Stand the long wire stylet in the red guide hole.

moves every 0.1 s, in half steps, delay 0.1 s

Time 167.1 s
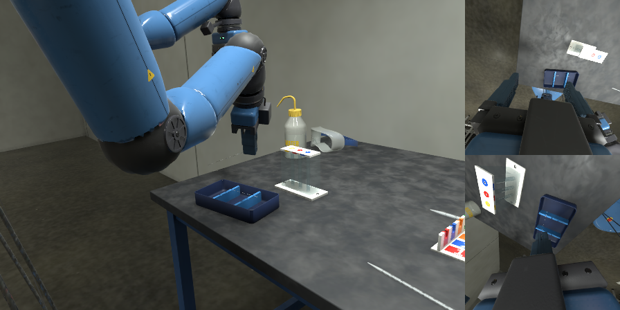C517 R508554446506592539477539411000e472520353 L499524500500600500566500425094e442489450

R518454514497482470500
R519454515497482470500
R522456519497482470500
R523458520497484470500
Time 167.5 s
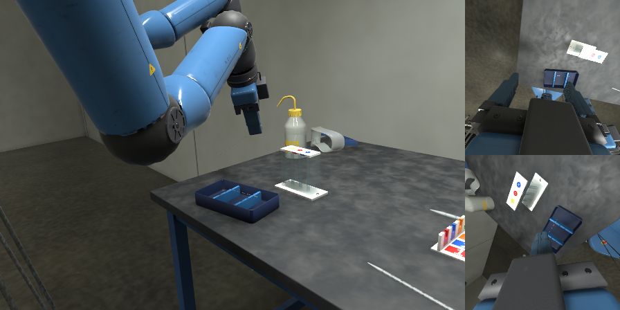C517 R512544450522590539498540408000e472518357 L499524500500600500566500425094e442489450

R526458520497484470500
R527462522497482470500
R530464525497482470500
R531466527497482470500
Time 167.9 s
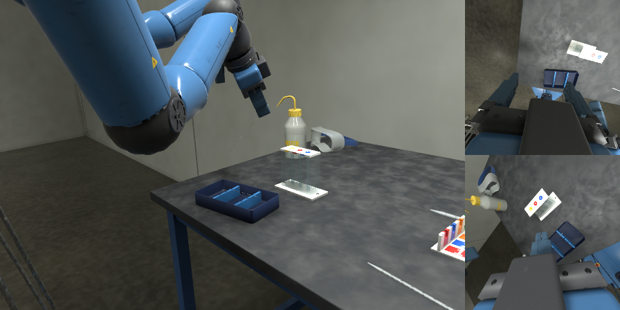C517 R518535455537584541520536409000e472516362 L499524500500600500566500425094e442489450

R534470527497482470500
R535472529498484468500
R535476529498484468500
R534480532497482470500
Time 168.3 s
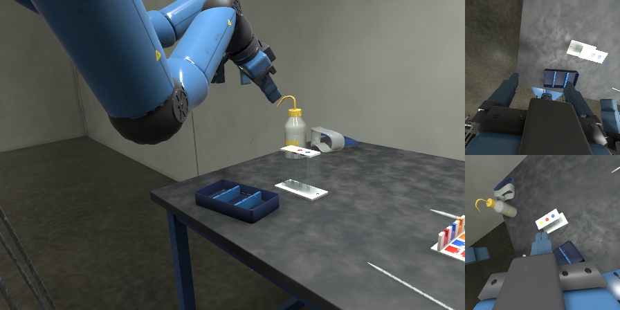C517 R526528461550574545539526412000e472514365 L499524500500600500566500425094e442489450

R537484532497482470500
R538488534498482468500
R538494534498482468500
R537500532498482471500
